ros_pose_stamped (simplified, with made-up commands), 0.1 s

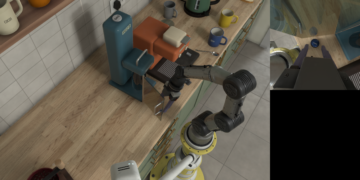R 215 16 59, 16 30 -94, 89 -46 0, 47. Camera -77 564 1109, 36 -42 -83, -78 -63 -1
pose: {position: {x: 0.2152, y: 0.0164, z: 0.0592}, orientation: {x: -0.842, y: -0.512, z: -0.147, w: 0.089}}
gripper: {position: 0.0471}

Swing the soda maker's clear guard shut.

pose: {position: {x: 0.2171, y: 0.0207, z: 0.0453}, orientation: {x: -0.842, y: -0.512, z: -0.147, w: 0.090}}
